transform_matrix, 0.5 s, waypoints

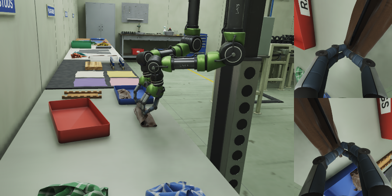R 410 -89 894, 43 -4 -90, 87 -24 43, 0, tips 0 -6 145, 12 2 146, -12 3 147. L 409 96 893, 45 5 -89, -87 -23 -45, 0, tips 0 8 144, 12 0 145, -12 -1 146. Base. Camera 668 1257 1316, -22 -93 -29, -98 21 4
right matrix: 0.234 0.871 0.433 0.410 0.970 -0.239 -0.043 -0.089 0.066 0.430 -0.900 0.894; gripper: 0.000; thumb: 0.000 -0.006 0.145; index: 0.012 0.002 0.146; middle: -0.012 0.003 0.147
left matrix: 0.223 -0.865 0.449 0.409 -0.973 -0.227 0.047 0.096 0.061 -0.447 -0.892 0.893; gripper: 0.000; thumb: 0.000 0.008 0.144; index: 0.012 0.000 0.145; middle: -0.012 -0.001 0.146
base: 0.000 0.000 0.000

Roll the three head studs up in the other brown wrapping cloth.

right matrix: 0.225 0.800 0.557 0.375 0.973 -0.218 -0.080 -0.090 0.057 0.560 -0.827 0.881; thumb: 0.000 0.016 0.132; index: 0.012 -0.016 0.137; middle: -0.012 -0.016 0.137
left matrix: 0.215 -0.796 0.566 0.377 -0.975 -0.208 0.079 0.097 0.055 -0.569 -0.820 0.881; gripper: 0.001; thumb: 0.000 -0.010 0.133; index: 0.012 0.012 0.138; middle: -0.012 0.014 0.137
base: 0.000 -0.001 0.000
